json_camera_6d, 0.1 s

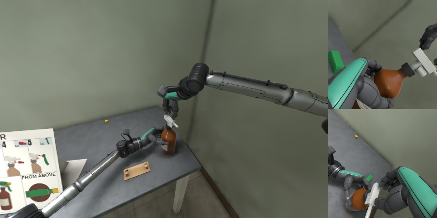R 29 23 492, 0 81 58, -50 -50 71, 29, tips 15 25 124, 21 69 126, 4 69 125, -12 69 121, -28 71 109. L 20 140 575, 98 11 -17, -20 56 -80, 67, tips 14 -4 124, 21 -86 125, 4 -87 125, -12 -86 122, -28 -84 109. Base. Camera 1412, 0 -82 -58
{"right": {"position": [0.029, 0.023, 0.492], "rotation": [-0.867, 0.292, -0.404, -0.498, -0.502, 0.707], "gripper": 0.029, "thumb": [0.015, 0.025, 0.124], "index": [0.021, 0.069, 0.126], "middle": [0.004, 0.069, 0.125], "ring": [-0.012, 0.069, 0.121], "little": [-0.028, 0.071, 0.109]}, "left": {"position": [0.020, 0.140, 0.575], "rotation": [-0.003, -0.819, -0.574, -0.201, 0.563, -0.802], "gripper": 0.067, "thumb": [0.014, -0.004, 0.124], "index": [0.021, -0.086, 0.125], "middle": [0.004, -0.087, 0.125], "ring": [-0.012, -0.086, 0.122], "little": [-0.028, -0.084, 0.109]}, "base": [0.000, 0.000, 0.000]}

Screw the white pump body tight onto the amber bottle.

{"right": {"position": [0.029, 0.022, 0.493], "rotation": [-0.554, 0.483, -0.678, -0.833, -0.330, 0.444], "gripper": 0.029, "thumb": [0.015, 0.025, 0.124], "index": [0.022, 0.069, 0.126], "middle": [0.004, 0.068, 0.125], "ring": [-0.012, 0.069, 0.121], "little": [-0.028, 0.071, 0.109]}, "left": {"position": [0.020, 0.140, 0.575], "rotation": [-0.003, -0.819, -0.574, -0.202, 0.562, -0.802], "gripper": 0.053, "thumb": [0.015, -0.045, 0.117], "index": [0.021, -0.063, 0.123], "middle": [0.004, -0.074, 0.123], "ring": [-0.012, -0.080, 0.121], "little": [-0.028, -0.082, 0.110]}, "base": [0.000, 0.000, 0.000]}
